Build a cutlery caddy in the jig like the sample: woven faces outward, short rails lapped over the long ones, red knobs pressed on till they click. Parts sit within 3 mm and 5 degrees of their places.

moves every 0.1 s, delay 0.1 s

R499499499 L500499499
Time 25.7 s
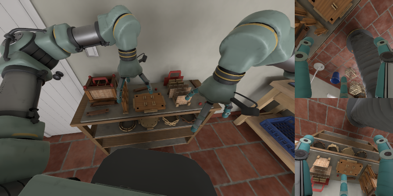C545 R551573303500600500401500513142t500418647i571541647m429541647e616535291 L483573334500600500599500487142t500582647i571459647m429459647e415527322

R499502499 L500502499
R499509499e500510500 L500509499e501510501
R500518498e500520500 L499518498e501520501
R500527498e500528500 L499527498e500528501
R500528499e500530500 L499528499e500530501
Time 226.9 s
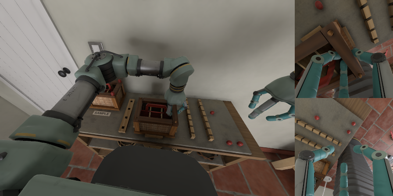C545 R604575304500600500489500401052t500466647i529517647m471517647e641531245 L533603327506600496599493487023t500529647i511492645m487492645e459543330

hold
Lt500494498i500504499m500503499
Lt500501500i499500500m501500500
Lt500502500i501499500m499499500
Lt500502500i503499500m497499500
Lt500503500i504498500m495498500
Lt500507500i513494501m488494501
Lt500507500i515493502m487493502
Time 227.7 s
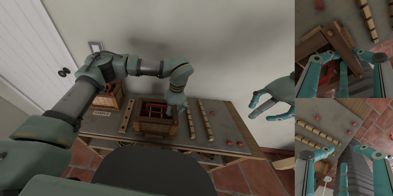C545 R604575304500600500489500401052t500466647i529517647m471517647e641531245 L533604327506600496599493487030t500533647i514490645m484490645e458543330

Lt500503500
Lt500498500i508497501m494497501
Lt500496499
Lt500497500m498499500
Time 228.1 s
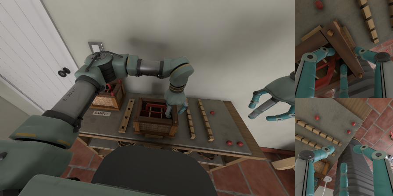C545 R604575303500600500489500401052t500466647i529517647m471517647e641531245 L533604327506600496599493487051t500536647i528484647m472484646e458543330

hold
L499499498
L498499497
hold
hold
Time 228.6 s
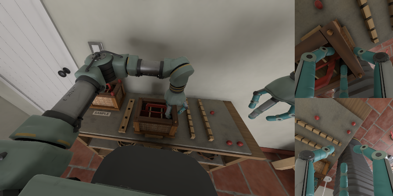C545 R604575303500600500489500401052t500466647i529517647m471517647e641531245 L533604326506600496599493487052t500534647i529483647m471483646e458543330

L499499498
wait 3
L498491499
L499482500
L500469507
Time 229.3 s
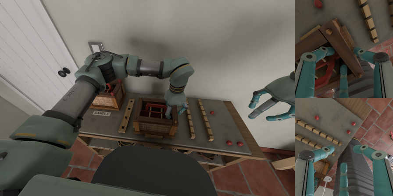C545 R604575303500600500489500401052t500466647i529517647m471517647e641531245 L533603326506600496599493487052t500534647i529483647m471483646e458543330

L501464517501500501500
L504468536501500502500
L507478552501500503500
L509492564502500503500
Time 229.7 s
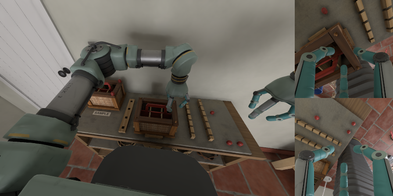C545 R604575304500600500489500401052t500466647i529517647m471517647e641531245 L533593331505600497599494487052t500534647i529483647m471483646e460535329

L509504567502499503500
L507521561503499503500
L506537551
L503551535502500502500
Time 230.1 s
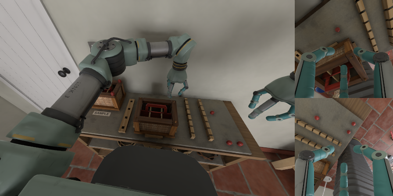C545 R604575304500600500489500401052t500466647i529517647m471517647e641531245 L537593353501600498599498487052t500534647i529483647m471483646e470534326

L501559520
L499560508
L499554501
L499541498
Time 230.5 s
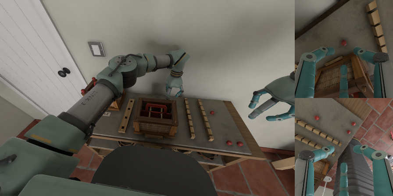C545 R604575303500600500489500401052t500466647i529517647m471517647e640531245 L538612363499600499599500487052t500534647i529483647m471483646e478546325

L499527498
L499514498
hold
hold
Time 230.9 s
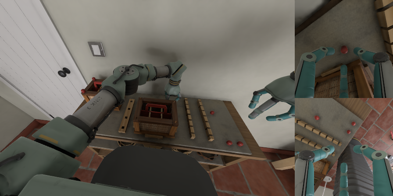C545 R604575303500600500489500401052t500466647i529517647m471517647e641531245 L538624363500600499599500487052t500534647i529483647m471483646e479554325

hold
hold
hold
L498498498
hold
hold
L498498498
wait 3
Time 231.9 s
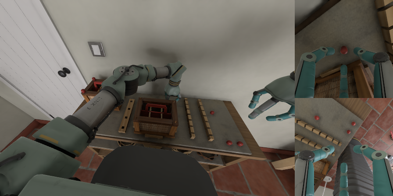C545 R604575303500600500489500401052t500466647i529517647m471517647e640531245 L538624363500600499599500487052t500534647i529483647m471483646e479554325

L498500498t500494500i495503500m504502500
L499503498
L499507498t500494500m504502500
L499511498t500495500i496502500m504502500
L498514498m504502500
